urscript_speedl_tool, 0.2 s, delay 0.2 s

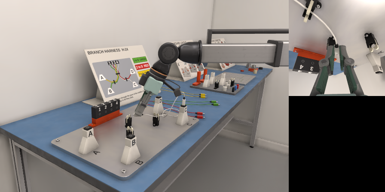R -11 297 790, -41 91 -1, 2 0 -100, 10. Base. Camera 383, 1 29 96, 100 -2 0

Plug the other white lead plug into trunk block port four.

speedl(in_tool([-0.109, -0.011, 0.052, 0.33, -0.02, 0.65]), a=5)
rq_move(255)
set_base([0.000, 0.000, 0.00])
